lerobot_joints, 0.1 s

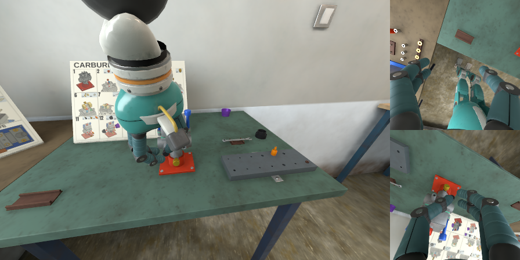R joints 151 -1 -146 109 -63 9 164, 415 18 123, 35 0 -94, -44 88 -17, 7, tips 0 -13 145, 12 11 146, -12 12 147. L joints 79 94 -66 120 -79 84 -24, 373 339 221, 1 -1 -100, 35 -94 1, 95, tips 0 56 146, 12 -55 147, -12 -56 147. Torso joints 481. Base. Head -9 29. Camera 198 -14 283, 87 -13 -48, -15 -99 0
{"right_j1.pos": 151.3, "right_j2.pos": -1.2, "right_j3.pos": -145.7, "right_j4.pos": 109.3, "right_j5.pos": -63.0, "right_j6.pos": 8.6, "right_j7.pos": 164.4, "right_grip.pos": 6, "right_thumb_x.pos": 0.0, "right_thumb_y.pos": -12.5, "right_thumb_z.pos": 145.1, "right_index_x.pos": 11.5, "right_index_y.pos": 11.4, "right_index_z.pos": 146.1, "right_middle_x.pos": -11.5, "right_middle_y.pos": 12.3, "right_middle_z.pos": 146.9, "left_j1.pos": 78.8, "left_j2.pos": 93.6, "left_j3.pos": -65.7, "left_j4.pos": 120.4, "left_j5.pos": -79.1, "left_j6.pos": 84.2, "left_j7.pos": -23.8, "left_grip.pos": 75, "left_thumb_x.pos": 0.0, "left_thumb_y.pos": 56.3, "left_thumb_z.pos": 145.8, "left_index_x.pos": 11.5, "left_index_y.pos": -55.3, "left_index_z.pos": 146.6, "left_middle_x.pos": -11.5, "left_middle_y.pos": -55.5, "left_middle_z.pos": 146.7, "t1.pos": 481.5, "forward.pos": 0.0, "left.pos": 0.0, "turn_left.pos": 0.0, "pan.pos": -8.6, "tilt.pos": 28.6}

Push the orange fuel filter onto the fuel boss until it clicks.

{"right_j1.pos": 149.4, "right_j2.pos": 6.7, "right_j3.pos": -145.1, "right_j4.pos": 113.2, "right_j5.pos": -69.9, "right_j6.pos": 11.0, "right_j7.pos": 150.8, "right_grip.pos": 6, "right_thumb_x.pos": 0.0, "right_thumb_y.pos": -12.6, "right_thumb_z.pos": 145.2, "right_index_x.pos": 11.5, "right_index_y.pos": 11.9, "right_index_z.pos": 146.2, "right_middle_x.pos": -11.5, "right_middle_y.pos": 12.2, "right_middle_z.pos": 146.9, "left_j1.pos": 78.9, "left_j2.pos": 93.4, "left_j3.pos": -65.7, "left_j4.pos": 120.4, "left_j5.pos": -79.2, "left_j6.pos": 84.3, "left_j7.pos": -23.6, "left_grip.pos": 75, "left_thumb_x.pos": 0.0, "left_thumb_y.pos": 56.4, "left_thumb_z.pos": 145.8, "left_index_x.pos": 11.5, "left_index_y.pos": -55.2, "left_index_z.pos": 146.8, "left_middle_x.pos": -11.5, "left_middle_y.pos": -55.9, "left_middle_z.pos": 146.6, "t1.pos": 481.5, "forward.pos": 0.0, "left.pos": 0.1, "turn_left.pos": 0.0, "pan.pos": -8.4, "tilt.pos": 28.6}
